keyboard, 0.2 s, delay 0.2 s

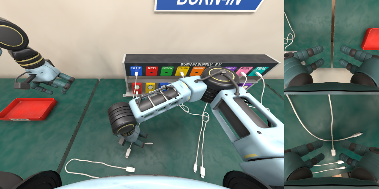R -49 462 129, 3 100 5, 93 -1 -38, 34, tips 19 -25 109, 19 25 110, -19 25 109, -19 -25 109. L -344 306 270, 0 100 0, -100 0 -1, 34, tips 19 25 110, 19 -25 109, -19 -25 109, -19 25 110. Base. Head 0 50. Camera 517, 0 77 64, 100 0 0

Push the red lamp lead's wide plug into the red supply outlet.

R> a1 f2 s1
